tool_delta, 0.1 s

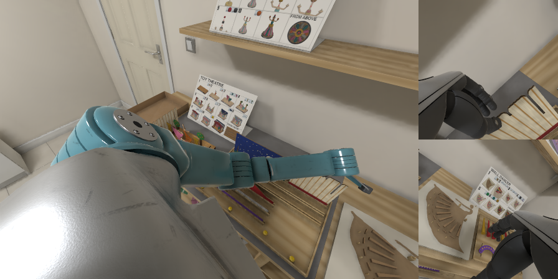R 483 413 -194, 0 100 0, 87 0 50, 96, tips 15 -12 123, 21 106 124, 4 106 125. L 438 531 355, 8 99 11, -63 14 -76, 13, tips 15 -32 124, 21 -61 126, 4 -61 125. Base. Head 60 45. Camera 1487, 0 71 70, 100 0 0

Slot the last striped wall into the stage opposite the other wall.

R500500500 L500503519500500500499t500499500i500502500m500502500 B500500500
